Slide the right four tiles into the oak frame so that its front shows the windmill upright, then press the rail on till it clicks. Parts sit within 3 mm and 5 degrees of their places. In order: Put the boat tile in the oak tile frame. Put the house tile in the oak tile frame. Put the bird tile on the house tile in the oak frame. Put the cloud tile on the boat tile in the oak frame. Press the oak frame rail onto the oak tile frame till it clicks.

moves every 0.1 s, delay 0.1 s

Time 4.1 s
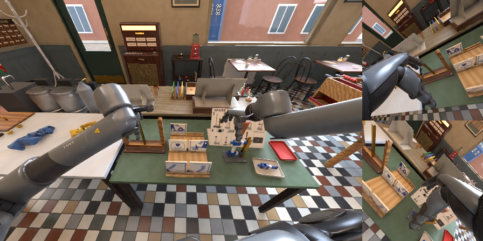C542 R558599342500600500477500597096t517487622i529606624m506607625r482607621e595498252 L455591340500600501523501403096t517513622i529394623m506393625r482393621e395583266 E486541

hold
R500502500e500503500 L500503500
R500509500e500509500 L500509500e500509500
R500517500e501517500 L500517500e500517500
R500524500e505524501 L500523500e500522499
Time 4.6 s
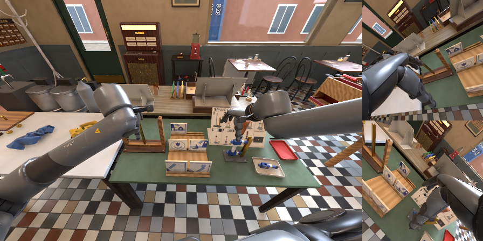C542 R558600342500600499477501597096t517487622i529606624m506607625r482607621e596499253 L455591340500600501523501403096t517513622i529394623m506393625r482393621e395583266 E486541

R500526500e509528503 L500526500e499523498
R500523500e505524502 L500523500e499521499
R500519500e499520500 L500520500e500520500
R500517500e496517499 L500517500e500519501
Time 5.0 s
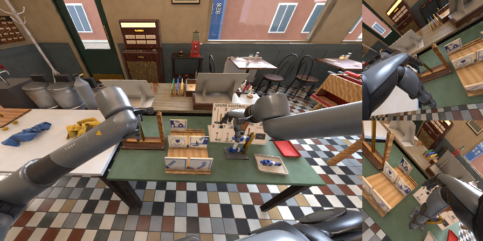C542 R558601342500600499477501597096t517487622i529606624m506607625r482607621e598500253 L455593340499600501523501403096t517513622i529394623m506393625r482393621e394583265 E486541

R499513499e490512497 L500513499e501517502
R500507499e491505497 L500506500e500510502
R500501500
hold
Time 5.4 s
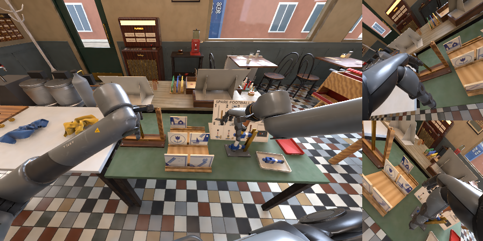C542 R558599342500600500477500597096t517487622i529606624m506607625r482607621e595498252 L455591340500600501523501403096t517513622i529394623m506393625r482393621e395582266 E486541

L500500499
hold
B500500501
B501500507
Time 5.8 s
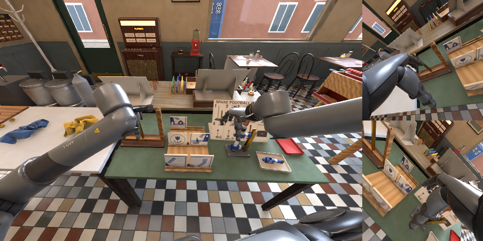C542 R558599342500600499477501597096t517487622i529606624m506607625r482607621e595498252 L455591340499600501523501403096t517513622i529394623m506393625r482393621e395583266 E486541

B502500520
R499500500 L499501500 B503500536
B505500549
R497500501 L497501500 B506500559
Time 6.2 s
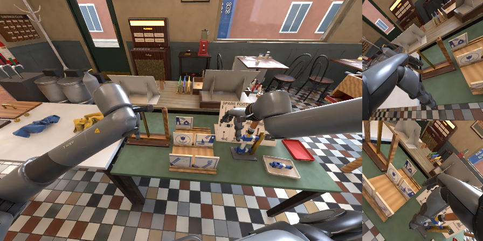C542 R558599342500600500477500597096t517487622i529606624m506607625r482607621e594498253 L455591340499600501523501403096t517513622i529394623m506393625r482393621e394583266 E486541

B506500566
R499500500 B507501571
L500499499 B507501572
B507501571
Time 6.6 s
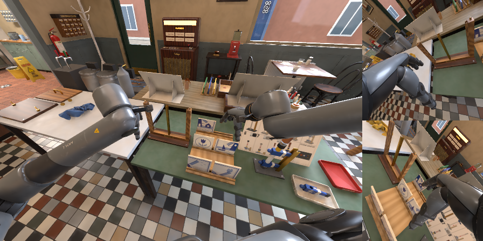C542 R557599342500600499477501597096t517487622i529606624m506607625r482607621e595498253 L455591340499600501523501403096t517513622i529394623m506393625r482393621e394583266 E486541

L499500499 B507501568
B506500561
B505500551
L502499499 B504500539
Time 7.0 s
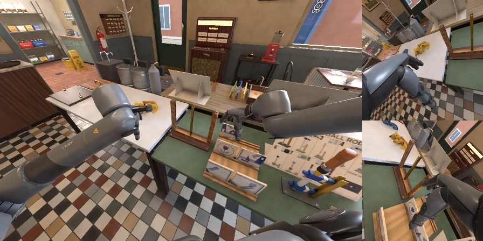C542 R557599342500600499477501597096t517487622i529606623m506607625r482607621e595498252 L455591340500600500523501403096t517513622i529394623m506393625r482393621e395583265 E486541

R502500499 B503500526
L502500500 B501500512
R502500499 L502500501
hold
